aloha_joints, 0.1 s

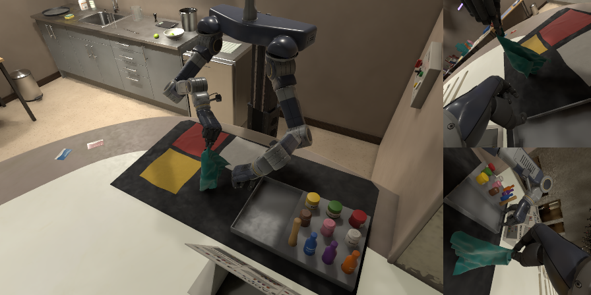R joints -3 60 -56 88 44 -69 -22, 479 176 268, 43 9 -90, 5 99 12, 0, tips 14 40 125, 17 50 125, 7 45 63, -10 43 56, -22 42 51. L joints 59 47 -41 76 69 -102 -71, 478 350 158, 1 -1 -100, -40 92 -2, 23, tips 15 -20 124, 15 -73 125, 6 -44 74, -10 -41 66, -21 -39 60. Torso joints 791. Base. Camera 1011 797 989, -51 -53 -67, -69 72 -4
[1.035, 0.813, -0.720, 1.325, 1.212, -1.776, -1.243, 0.24, 0.015, -0.020, 0.124, 0.015, -0.073, 0.125, 0.006, -0.044, 0.074, -0.010, -0.041, 0.066, -0.021, -0.039, 0.060, -0.058, 1.042, -0.977, 1.542, 0.769, -1.199, -0.387, 0.00, 0.014, 0.040, 0.125, 0.017, 0.050, 0.125, 0.007, 0.045, 0.063, -0.010, 0.043, 0.056, -0.022, 0.042, 0.051, 0.791, 0.000, 0.000, 0.000]

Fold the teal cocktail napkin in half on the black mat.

[1.036, 0.813, -0.720, 1.325, 1.213, -1.777, -1.242, 0.24, 0.015, -0.020, 0.124, 0.015, -0.073, 0.125, 0.006, -0.044, 0.074, -0.010, -0.041, 0.066, -0.021, -0.039, 0.060, -0.090, 1.112, -0.919, 1.484, 0.847, -1.262, -0.365, 0.00, 0.018, 0.065, 0.115, 0.021, 0.028, 0.115, 0.007, 0.045, 0.063, -0.011, 0.043, 0.056, -0.022, 0.042, 0.051, 0.791, 0.000, 0.000, 0.000]
